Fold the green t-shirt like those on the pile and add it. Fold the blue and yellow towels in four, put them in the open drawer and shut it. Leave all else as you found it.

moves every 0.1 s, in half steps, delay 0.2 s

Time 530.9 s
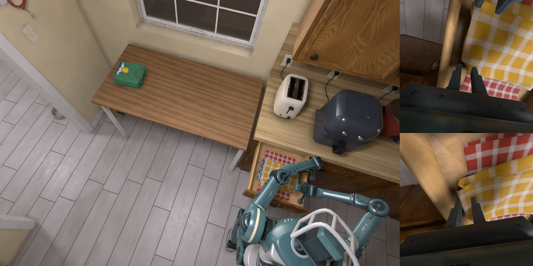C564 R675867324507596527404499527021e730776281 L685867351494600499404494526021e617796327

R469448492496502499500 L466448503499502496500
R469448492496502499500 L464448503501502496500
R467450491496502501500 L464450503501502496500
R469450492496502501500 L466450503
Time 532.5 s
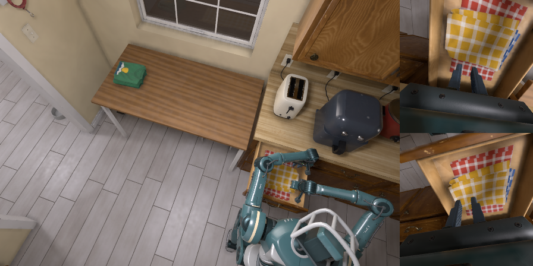C564 R658840319507598519404501530021e721761282 L667840353500600500404500530021e591778337

R521496485499504502500 L450522485498504499500e452502510
R523496485 L450524485
R523496485500502500496 L450524487498502501500
R523496485502504501500 L450524487498502501500
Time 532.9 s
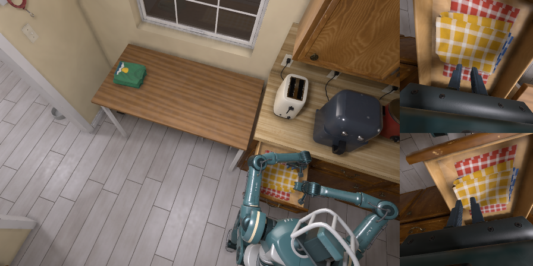C564 R663839315507598519405500532018e726761278 L654846350500600499405500532021e580777340

R523498485 L452524485498504501500
R521496485500502500500 L452522485
R521496485500502500496 L452524487498502501500
R520496487500502500500 L455532490
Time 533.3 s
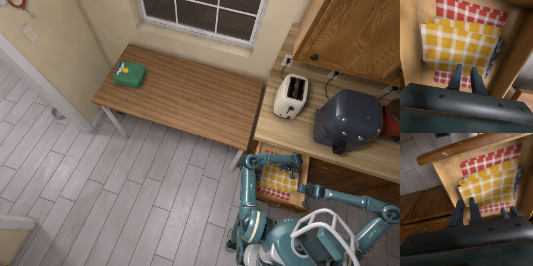C564 R668838313507598520406500534014e730761273 L645850347499600498406500534021e570779340

R520496489 L462542494
R517496490 L466548497
R517496490498500499497 L466548495
R517496490e511494482 L466546495
